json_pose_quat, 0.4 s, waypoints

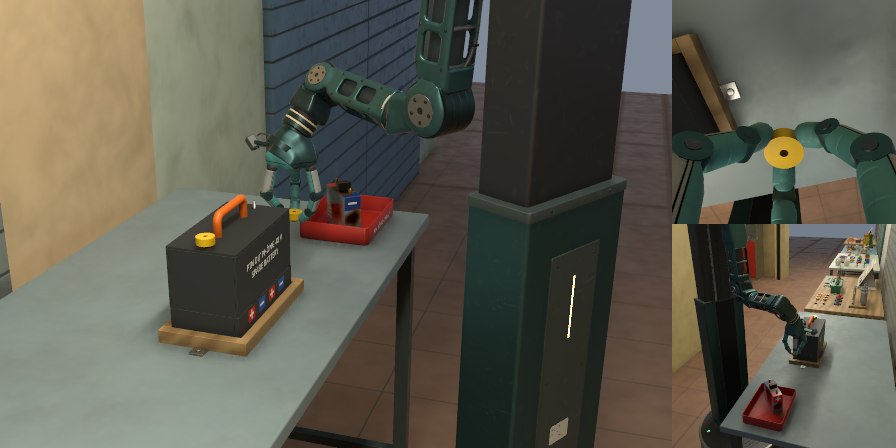R 381 74 897, 1 -1 -100, -25 -97 0, 22, tips 0 -18 152, 16 9 152, -18 10 152. Base. Camera -842 1039 1450, 71 -62 -35, -66 -75 0
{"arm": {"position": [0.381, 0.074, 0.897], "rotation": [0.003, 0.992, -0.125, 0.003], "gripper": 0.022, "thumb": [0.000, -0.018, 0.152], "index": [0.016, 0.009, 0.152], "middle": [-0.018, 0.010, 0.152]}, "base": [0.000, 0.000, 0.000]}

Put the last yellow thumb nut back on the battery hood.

{"arm": {"position": [0.363, 0.136, 0.971], "rotation": [0.000, 0.993, -0.122, 0.000], "gripper": 0.008, "thumb": [0.000, 0.001, 0.141], "index": [-0.008, -0.005, 0.135], "middle": [0.008, -0.005, 0.135]}}
